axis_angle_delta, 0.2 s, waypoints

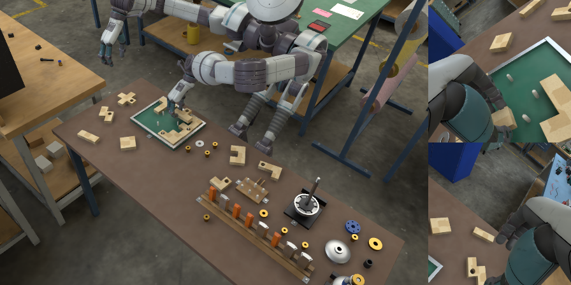R 668 -457 319, 0 0 -100, 99 16 0, 60, tips 21 18 153, 30 98 155, 6 98 155. L 535 -211 67, 0 0 -100, -100 -6 0, 28, tips 22 -31 153, 29 -79 155, 5 -81 154. Base. Camera 1453 703 1243, -55 -40 -73, -64 77 6

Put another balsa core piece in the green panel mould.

right position: 0.0 0.0 0.0; gripper: 6.0; thumb: 0.0 0.0 0.0; index: 0.0 -0.1 0.0; middle: 0.0 0.0 0.0
left position: 0.0 0.0 -0.4; rotation: -0.85 -0.28 -0.45 1.1; gripper: 1.4; thumb: 0.2 -2.1 -0.5; index: 0.0 1.4 -0.4; middle: 0.0 0.6 -0.2
base: 0.0 0.0 0.0
